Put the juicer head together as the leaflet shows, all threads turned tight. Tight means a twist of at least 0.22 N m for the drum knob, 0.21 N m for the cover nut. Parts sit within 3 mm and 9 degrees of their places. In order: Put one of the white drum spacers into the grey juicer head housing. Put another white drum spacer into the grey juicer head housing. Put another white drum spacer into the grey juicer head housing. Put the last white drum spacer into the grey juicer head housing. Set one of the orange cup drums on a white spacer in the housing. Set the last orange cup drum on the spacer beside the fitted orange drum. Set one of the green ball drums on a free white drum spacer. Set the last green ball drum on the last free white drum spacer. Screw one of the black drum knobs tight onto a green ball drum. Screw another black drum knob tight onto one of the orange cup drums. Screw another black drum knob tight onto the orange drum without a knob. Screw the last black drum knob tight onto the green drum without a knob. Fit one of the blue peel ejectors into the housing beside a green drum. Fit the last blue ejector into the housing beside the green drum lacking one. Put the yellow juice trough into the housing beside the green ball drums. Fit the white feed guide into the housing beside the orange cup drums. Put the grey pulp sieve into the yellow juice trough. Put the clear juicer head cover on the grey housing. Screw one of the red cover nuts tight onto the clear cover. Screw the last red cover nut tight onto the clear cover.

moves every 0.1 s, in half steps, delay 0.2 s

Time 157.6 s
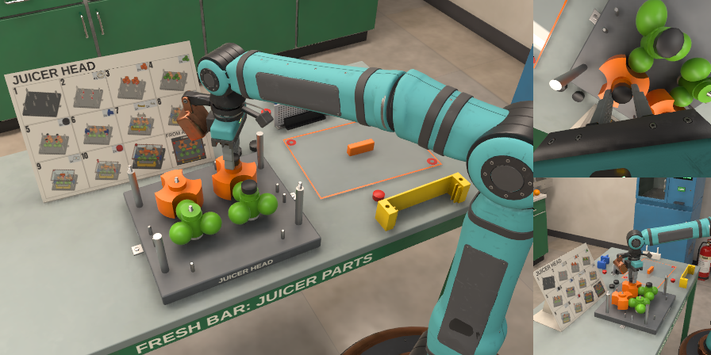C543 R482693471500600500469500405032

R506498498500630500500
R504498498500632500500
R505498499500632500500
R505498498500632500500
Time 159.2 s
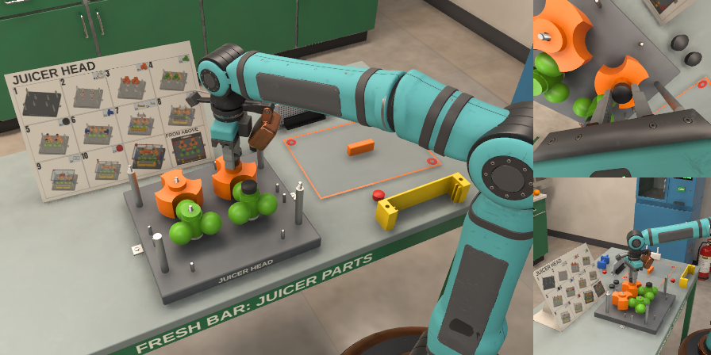C543 R482693471500600500524500597032

R502498499500500500500
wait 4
R504498499500458500516
R504498499500412500500
R504498499500380500500
R504496498500372500500
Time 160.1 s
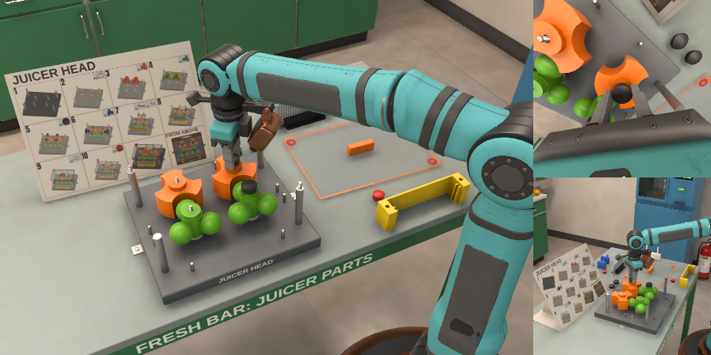C543 R482693471500600500519500598034

R502496498500370500500
R503496499500370500500
R503498499500372500500
R503498500500372500500
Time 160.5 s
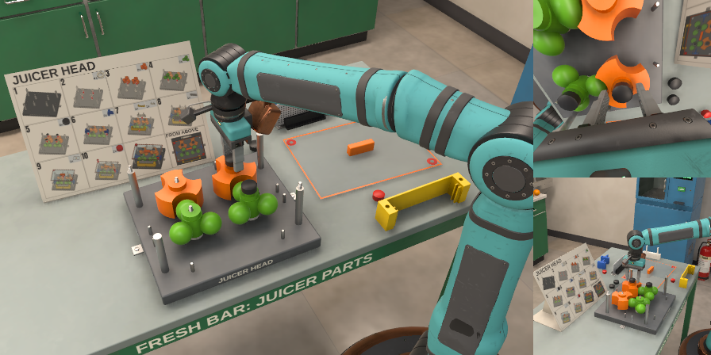C543 R482693471500600500445500583048

R502498499500372500500
R502498499500372500500
R502498498500372500500
R502498498500372500500
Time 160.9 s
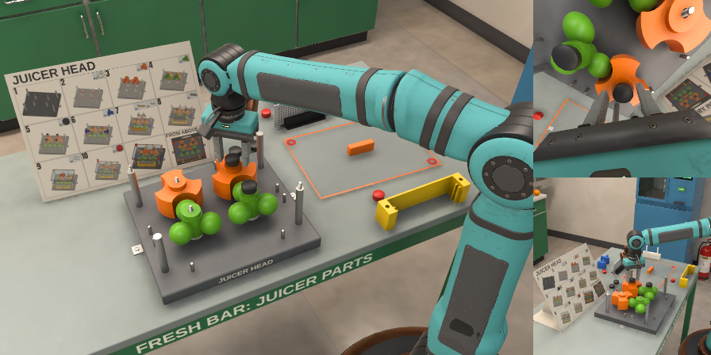C543 R482693472501600500401501517048

R502496499500370500500
R503498499500370500500
R503498500500372500500
R503498500500372500500
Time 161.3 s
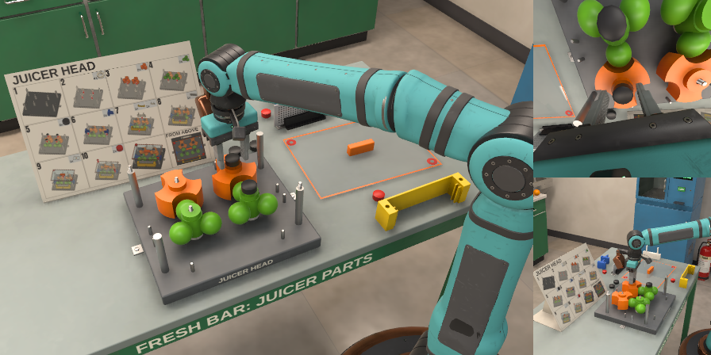C543 R482693471501600500420501440048

R502496499500372500500
R502496499498372501500
R502498500498372500500
R502498500500372500500
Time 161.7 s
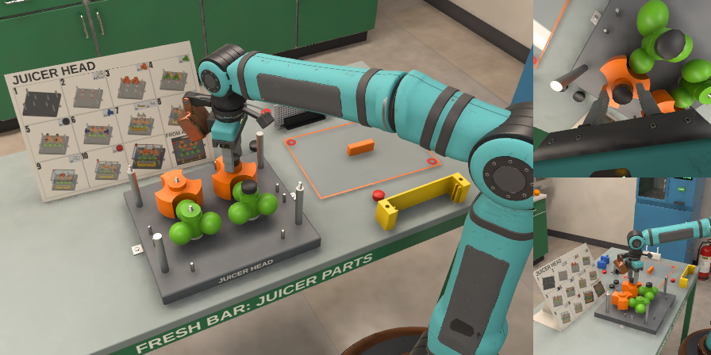C543 R482693471500600501489501401048

R502498499500372500500
R501496498500370500500
R501498498498370499500
R502498499499372498500
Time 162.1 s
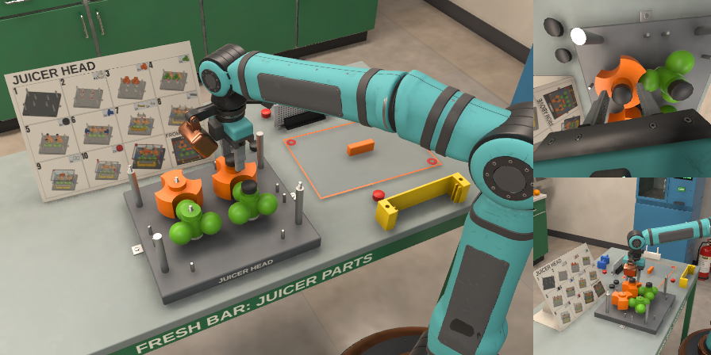C543 R482693472500600501564501424048

R502498499499372498500
R502496499500372500478
R502498500500428500500
R502498498500516500500
